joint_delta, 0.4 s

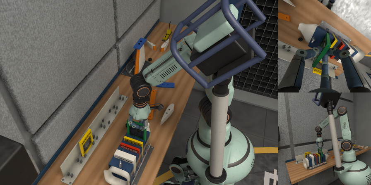R joints -34 -8 126 -9 53 -51, 263 171 215, 2 -1 -100, -1 100 -1, 6, tips 0 -15 146, 7 6 144, -7 6 144. Torso joints 227. Base. Camera -30 873 1148, 28 -67 -69, -92 -39 0

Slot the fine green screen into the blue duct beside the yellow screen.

R511558541487405509504t500528482i494481491m508481490 B500500500
